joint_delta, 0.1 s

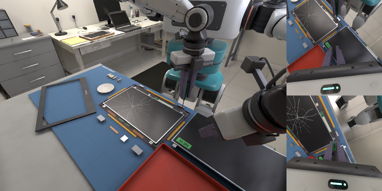R joints 111 -1 -105 95 -69 74 44, 357 75 110, 0 0 -100, -72 69 0, 13. L joints 79 36 -68 66 -74 105 -95, 499 193 120, -31 -39 -87, -78 63 0, 14. Torso joints 355. Base. Camera 801 195 443, -65 -46 -61, -56 83 -2

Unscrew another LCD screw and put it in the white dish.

R493498491502491490513487 L500500500501500500500500
